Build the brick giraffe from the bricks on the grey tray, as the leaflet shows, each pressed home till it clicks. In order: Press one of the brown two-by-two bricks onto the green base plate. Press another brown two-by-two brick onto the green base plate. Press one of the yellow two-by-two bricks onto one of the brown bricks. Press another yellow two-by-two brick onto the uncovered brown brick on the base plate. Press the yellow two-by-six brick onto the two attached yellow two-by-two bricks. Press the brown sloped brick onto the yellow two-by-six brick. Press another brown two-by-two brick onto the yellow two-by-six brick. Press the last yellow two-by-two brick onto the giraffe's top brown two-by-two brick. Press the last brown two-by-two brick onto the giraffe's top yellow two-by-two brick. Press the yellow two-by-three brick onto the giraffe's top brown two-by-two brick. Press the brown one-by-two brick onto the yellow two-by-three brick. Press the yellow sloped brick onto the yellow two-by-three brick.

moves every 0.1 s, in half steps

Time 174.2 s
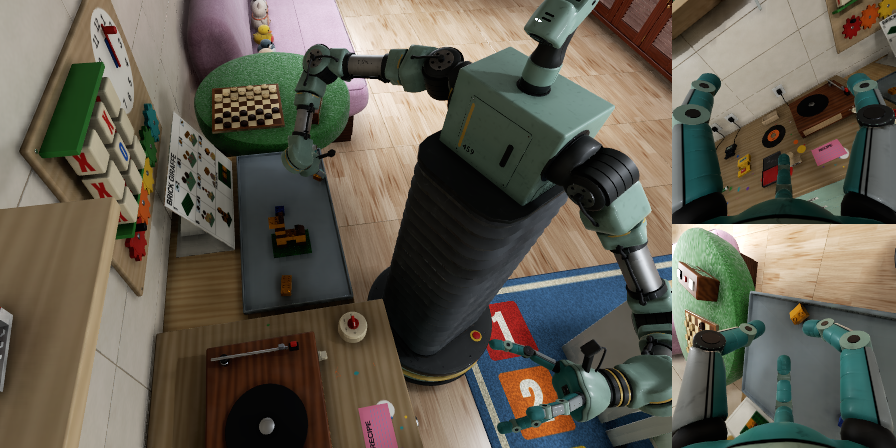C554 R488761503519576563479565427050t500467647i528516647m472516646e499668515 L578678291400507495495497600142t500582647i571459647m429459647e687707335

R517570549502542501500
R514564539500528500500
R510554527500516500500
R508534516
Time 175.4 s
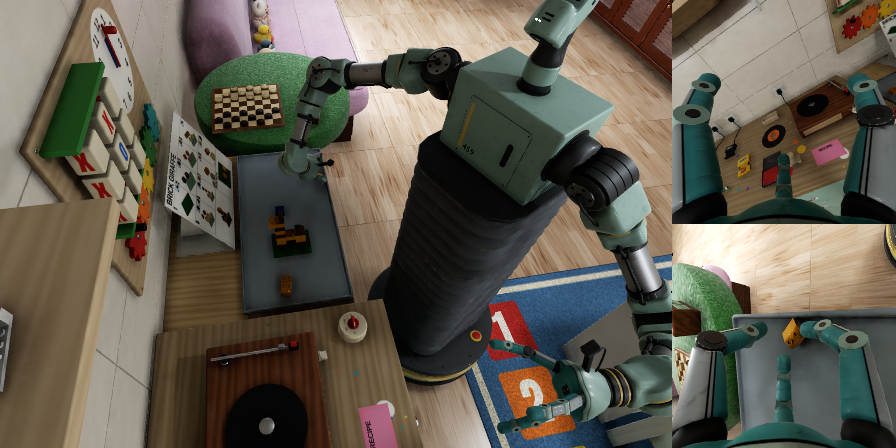C554 R491777512531575558465566434045t500470646i526515646m473515646e501676514 L578678291400507495495497600142t500582647i571459647m429459647e687707335

R509534514
R509526511
R508516506
hold
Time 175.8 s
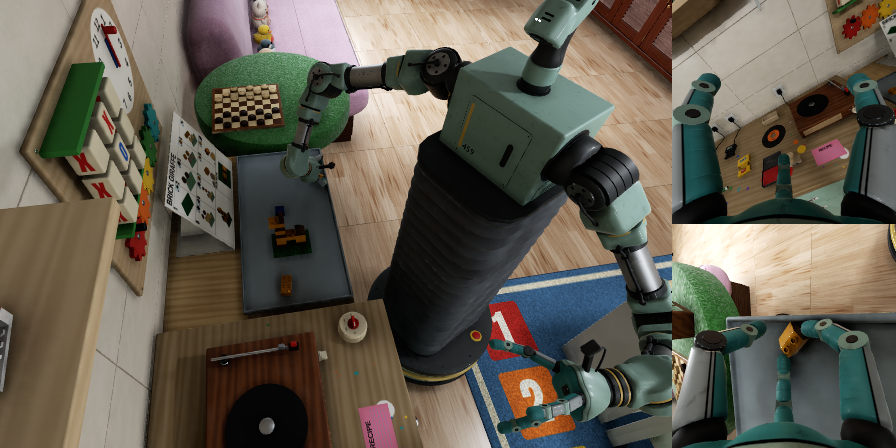C554 R492781514531575558465566434046t500468647i527515647m473515646e502679513 L578678291400507495495497600142t500582647i571459647m429459647e687707335

hold
hold
Rt500505500i496499500m503499500
Rt500512500i490495500m510495500
R504498501t500508498i490495497m509495498
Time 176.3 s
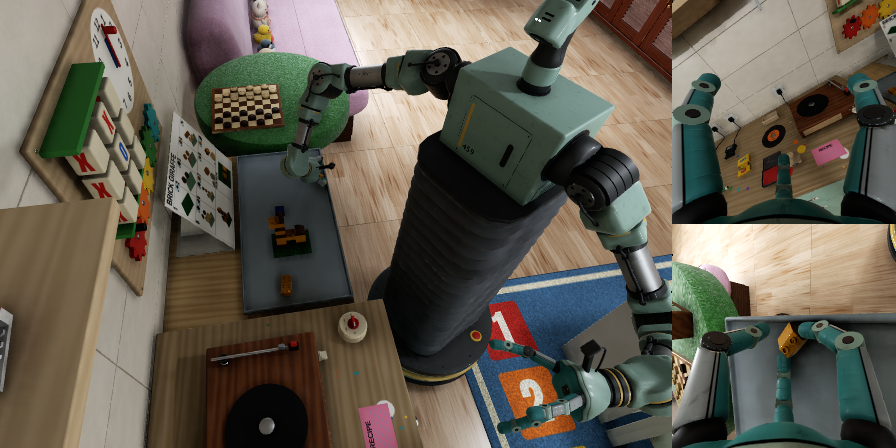C554 R492782514531575558465566434035t500476647i522513647m477513647e502680513 L578678291400507495495497600142t500582647i571459647m429459647e687707335

Rt500518492i477487488m522487489
Rt500524486i467482477m532482478
Rt500523486i466482475m535482475
Rt500513493i467487478m535487478
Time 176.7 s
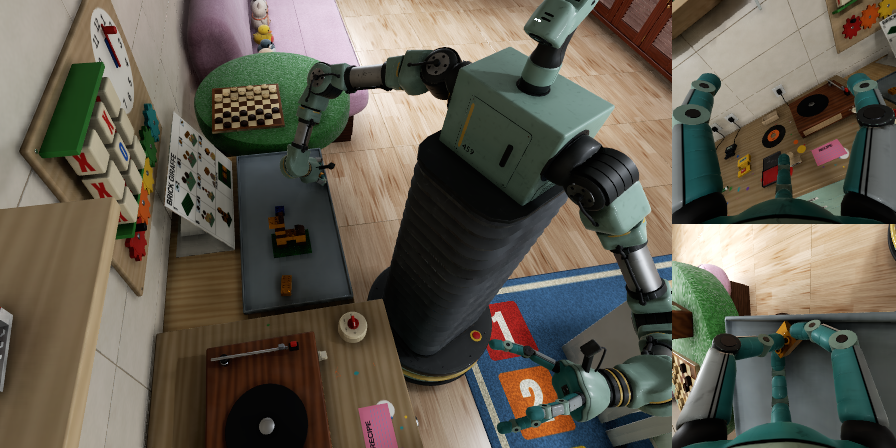C554 R491782514531575558465566434017t500492638i519505644m478503643e502680513 L578678291400507495495497600142t500582647i571459647m429459647e687707335

Rt500509495i467487477m535490479
hold
Rm535491479
hold
R506494499
